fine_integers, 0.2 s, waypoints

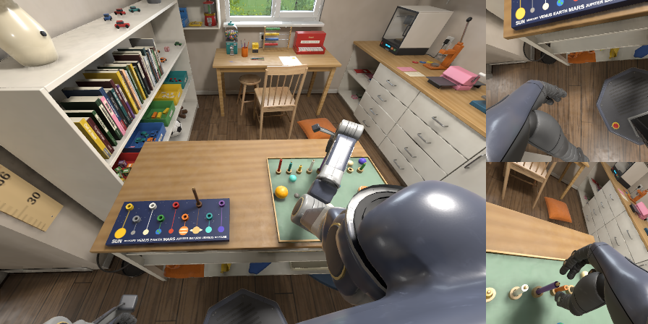R 447 -638 146, 0 0 -100, 58 -81 0, 27, tips 15 26 125, 24 68 125, 6 68 125, -10 40 66, -21 39 59. L 187 213 136, -52 -9 -85, -84 -14 53, 96, tips 15 12 123, 21 -106 124, 4 -106 125, -13 -107 122, -28 -104 102. Base. Head -26 48. Camera 103 -36 729, 60 -30 -74, -45 -90 0
44699,-63841,14615,-29906,-9593,58,2739,1453,2565,12451,2385,6790,12548,621,6818,12490,-955,3989,6595,-2140,3904,5915,18717,21313,13578,20443,-17200,-4911,9600,1505,1202,12308,2109,-10567,12423,400,-10621,12530,-1254,-10689,12155,-2814,-10437,10222,0,0,0,-4615,8374

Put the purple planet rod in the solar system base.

44762,-63802,12900,-29961,-9598,-41,2735,1465,2555,12450,2383,6795,12546,619,6823,12487,-960,4034,6565,-2118,3906,5850,18721,21303,13576,20435,-17199,-4902,9600,1505,1202,12308,2109,-10567,12423,400,-10621,12530,-1254,-10689,12155,-2814,-10437,10222,0,4,0,-4600,8365
